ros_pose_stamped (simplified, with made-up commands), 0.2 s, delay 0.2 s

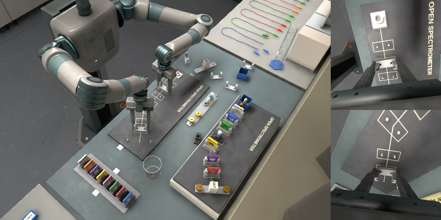R 492 -147 27, 21 -30 -93, 83 56 0, 64. L 418 139 22, 0 1 -100, 100 0 0, 64. Base. Camera 1044 -646 1243, -35 45 -82, 78 62 0
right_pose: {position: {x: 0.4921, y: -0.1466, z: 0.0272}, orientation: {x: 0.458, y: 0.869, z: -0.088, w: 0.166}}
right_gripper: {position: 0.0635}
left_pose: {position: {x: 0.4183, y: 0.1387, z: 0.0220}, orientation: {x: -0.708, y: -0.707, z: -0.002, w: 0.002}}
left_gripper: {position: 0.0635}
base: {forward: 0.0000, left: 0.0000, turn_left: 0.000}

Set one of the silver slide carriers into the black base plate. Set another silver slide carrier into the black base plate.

right_pose: {position: {x: 0.4918, y: -0.1462, z: 0.0241}, orientation: {x: 0.459, y: 0.869, z: -0.087, w: 0.166}}
right_gripper: {position: 0.0574}
left_pose: {position: {x: 0.4179, y: 0.1395, z: 0.0191}, orientation: {x: -0.707, y: -0.707, z: -0.002, w: 0.002}}
left_gripper: {position: 0.0574}
base: {forward: -0.0001, left: -0.0001, turn_left: 0.000}
